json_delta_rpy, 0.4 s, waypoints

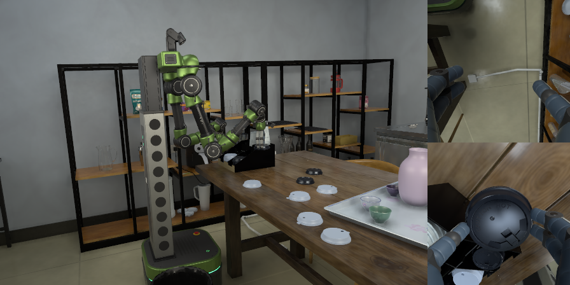R 488 -250 930, 4 1 -100, -62 -79 -3, 76, tips 0 -46 145, 12 47 147, -12 47 147. L 443 389 784, 0 0 -100, 17 98 0, 88, tips 0 53 146, 12 -52 147, -12 -52 147. Base. Camera -364 -1942 1276, 31 94 -17, 95 -32 -5

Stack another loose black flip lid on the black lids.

{"right": {"position": {"x": -79.2, "y": 103.2, "z": -6.8}, "rotation": {"roll": -0.3, "pitch": 2.5, "yaw": 0.9}, "grip": 0.49, "thumb": {"thumb_x": 0.0, "thumb_y": 8.8, "thumb_z": -0.5}, "index": {"index_x": 0.0, "index_y": -7.8, "index_z": 0.0}, "middle": {"middle_x": 0.0, "middle_y": -7.7, "middle_z": -0.1}}, "left": {"position": {"x": 0.1, "y": 0.3, "z": -0.2}, "thumb": {"thumb_x": 0.0, "thumb_y": -0.4, "thumb_z": -0.1}, "index": {"index_x": 0.0, "index_y": -0.3, "index_z": 0.1}, "middle": {"middle_x": 0.0, "middle_y": 0.1, "middle_z": -0.1}}, "base": {"forward": 0.1, "left": 0.0, "turn_left": 0.0}}
